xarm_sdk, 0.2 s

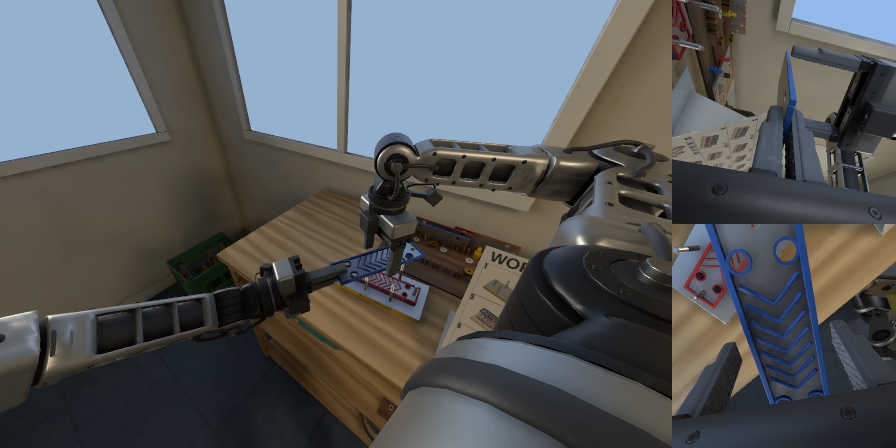R 297 -350 1000, 0 0 -100, -95 32 0, 76. L 326 -266 989, -31 -95 0, 0 0 100, 5. Base. Camera 105 -58 1328, 60 -54 -59, -67 -75 0
right.set_servo_cartesian([296.6, -349.7, 999.9, 180.0, 0.0, -108.4])
right.set_gripper_position(589)
left.set_servo_cartesian([326.0, -266.1, 988.9, 90.0, 0.1, -18.3])
left.set_gripper_position(37)
base.move(0.0, 0.0, 0.0)

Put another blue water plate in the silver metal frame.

right.set_servo_cartesian([296.1, -349.8, 997.8, 180.0, 0.0, -108.6])
right.set_gripper_position(190)
left.set_servo_cartesian([326.1, -266.1, 989.2, 89.8, 0.1, -18.3])
left.set_gripper_position(0)
